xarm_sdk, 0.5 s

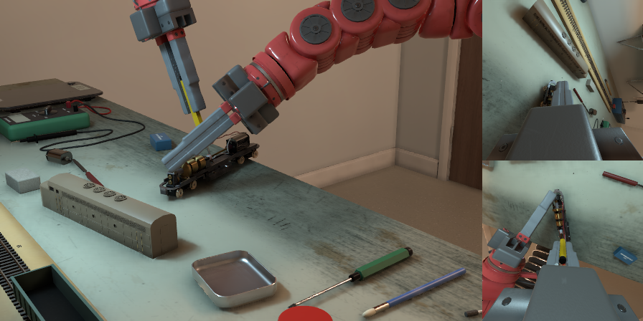R 586 -246 951, -15 28 -95, 11 -95 -30, 10. L 653 -186 899, 79 -22 -57, 44 -45 78, 0. Camera 991 447 1140, -54 -78 -32, -82 58 -3
right.set_servo_cartesian([586.4, -245.6, 950.7, -162.6, 6.2, 8.7])
right.set_gripper_position(105)
left.set_servo_cartesian([653.2, -185.8, 899.2, 126.1, -14.9, 63.5])
left.set_gripper_position(0)

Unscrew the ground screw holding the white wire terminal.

right.set_servo_cartesian([586.3, -245.2, 949.2, -162.1, 4.9, 13.8])
right.set_gripper_position(6)
left.set_servo_cartesian([653.3, -185.8, 897.8, 126.3, -14.9, 63.5])
